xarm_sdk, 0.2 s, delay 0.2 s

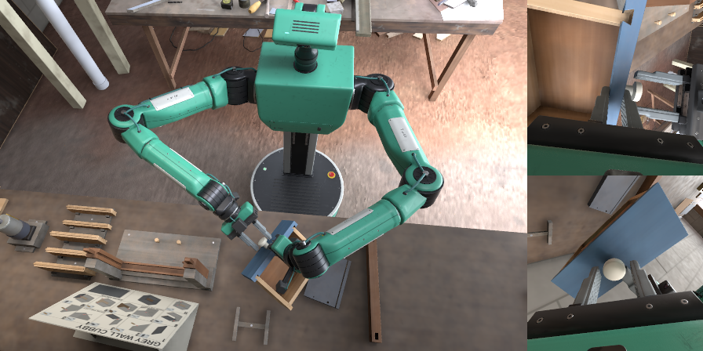R 617 -85 291, 41 72 -57, -60 68 42, 44. L 639 -43 289, -28 -49 -83, -41 -72 56, 18. Base. Camera 899 13 1269, -46 -11 -88, -13 99 -5
right.set_servo_cartesian([617.0, -85.3, 290.6, 143.2, 45.1, -166.4])
right.set_gripper_position(343)
left.set_servo_cartesian([639.4, -42.9, 289.3, 145.8, 0.1, -29.9])
left.set_gripper_position(136)
base.move(0.0, 0.0, 0.0)

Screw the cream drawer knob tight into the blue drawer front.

right.set_servo_cartesian([616.6, -85.7, 290.4, 208.9, 49.7, -84.1])
left.set_servo_cartesian([639.5, -42.7, 290.6, 145.9, 0.0, -29.9])
left.set_gripper_position(1)
base.move(0.0, -0.1, 0.0)
